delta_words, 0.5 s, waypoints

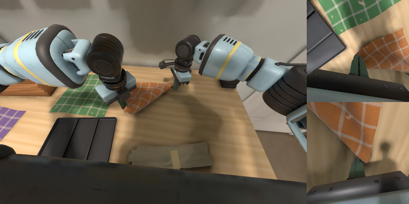R 113 416 381, -5 100 -1, -24 0 97, 0. L -117 348 238, -6 100 7, 74 0 68, 2. Base. Head 5 55. Camera 429, 0 82 57, 100 0 0

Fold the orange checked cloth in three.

R down 5 near 1 tipaway 0 L right 11 down 14 near 30 tipnear 5 ccw 7 tipright 4 close 2 B500500500
